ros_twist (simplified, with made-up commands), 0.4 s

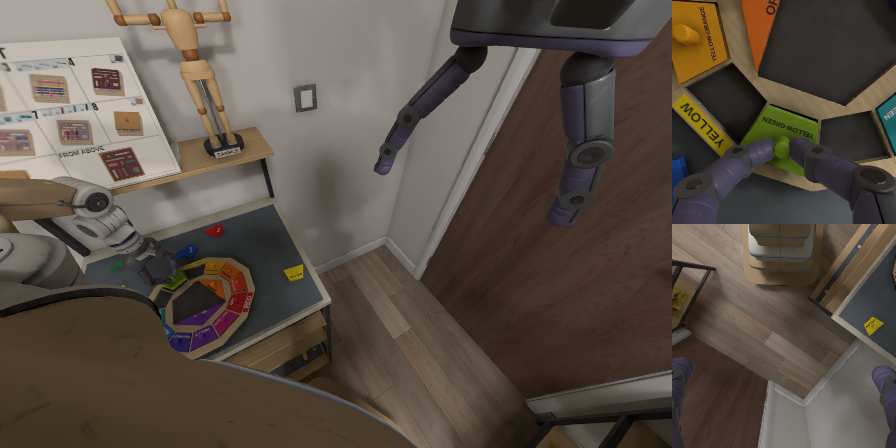R 283 24 530, 0 0 -100, 0 100 0, 126, tips 0 -74 146, 0 74 147. L 152 643 56, 5 -14 -99, -95 -32 0, 7, tips 0 10 146, 0 -13 146. Base. Camera 85 44 648, 61 33 -72, 48 -88 0

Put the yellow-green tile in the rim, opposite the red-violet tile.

right_twist: {linear: {x: 0.000, y: 0.000, z: 0.000}, angular: {x: 0.00, y: 0.00, z: 0.00}}
right_gripper: {position: 0.126}
right_thumb: {thumb_x: 0.000, thumb_y: 0.000, thumb_z: 0.000}
right_index: {index_x: 0.000, index_y: 0.000, index_z: 0.000}
left_twist: {linear: {x: -0.006, y: -0.001, z: -0.011}, angular: {x: 0.00, y: 0.00, z: 0.06}}
left_gripper: {position: 0.000}
left_thumb: {thumb_x: 0.000, thumb_y: 0.000, thumb_z: 0.000}
left_index: {index_x: 0.000, index_y: 0.000, index_z: 0.000}
cmd_vel: {linear: {x: 0.000, y: 0.000}, angular: {z: 0.000}}
